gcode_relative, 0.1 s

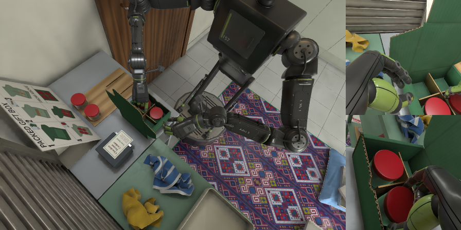R 494 -170 63, 2 0 -100, 60 80 1, 45, tips 15 6 124, 16 88 125, 6 45 63, -10 43 56, -22 42 51. L 509 9 159, 6 -70 -71, -100 -8 -1, 13, tips 15 -33 125, 24 -61 126, 6 -61 126, -10 -41 66, -22 -39 60. Base. Camera 732 170 872, -34 -22 -91, -71 69 10

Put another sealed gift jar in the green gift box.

T1 G91 G1 X-0.2 Y0.0 Z5.6 A0.0 B0.0 C0.0 S45.0
T1 M100 (middle) 0.0 -0.1 1.2
T2 G91 G1 X0.0 Y0.0 Z0.0 A0.0 B0.0 C0.0 S13.5
